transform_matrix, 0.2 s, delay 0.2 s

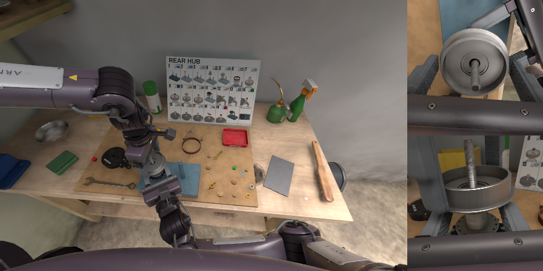R 391 199 125, 86 51 0, 51 -86 0, 55. L 391 199 158, -1 0 -100, -100 7 0, 90. Base. Camera 131 8 628, 63 5 -78, 8 -100 0
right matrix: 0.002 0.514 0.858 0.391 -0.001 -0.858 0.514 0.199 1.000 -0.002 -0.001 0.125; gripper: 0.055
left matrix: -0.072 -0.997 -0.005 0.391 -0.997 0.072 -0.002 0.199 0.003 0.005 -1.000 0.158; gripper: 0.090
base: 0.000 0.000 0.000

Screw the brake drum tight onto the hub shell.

right matrix: 0.002 0.513 0.858 0.391 -0.001 -0.858 0.513 0.199 1.000 -0.002 -0.001 0.125; gripper: 0.045
left matrix: 0.691 -0.723 -0.006 0.390 -0.723 -0.691 0.001 0.199 -0.004 0.004 -1.000 0.158
